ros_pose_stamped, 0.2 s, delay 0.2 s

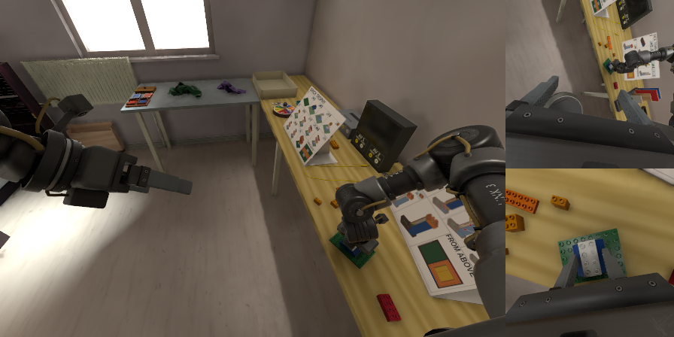R 402 -430 40, 19 -41 -89, -90 -43 0, 45. L 382 99 450, 30 -60 -74, -51 -76 41, 110. Base. Camera 132 -14 698, 73 -13 -67, -18 -98 0
right_pose: {position: {x: 0.4024, y: -0.4305, z: 0.0399}, orientation: {x: 0.822, y: -0.519, z: 0.196, w: 0.124}}
right_gripper: {position: 0.0454}
left_pose: {position: {x: 0.3817, y: 0.0990, z: 0.4499}, orientation: {x: 0.908, y: -0.212, z: 0.231, w: 0.277}}
left_gripper: {position: 0.1100}
base: {forward: 0.0000, left: 0.0000, turn_left: 0.000}

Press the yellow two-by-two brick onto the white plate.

right_pose: {position: {x: 0.4034, y: -0.4307, z: 0.0559}, orientation: {x: 0.823, y: -0.519, z: 0.196, w: 0.124}}
left_pose: {position: {x: 0.3819, y: 0.0989, z: 0.4493}, orientation: {x: 0.909, y: -0.212, z: 0.230, w: 0.277}}
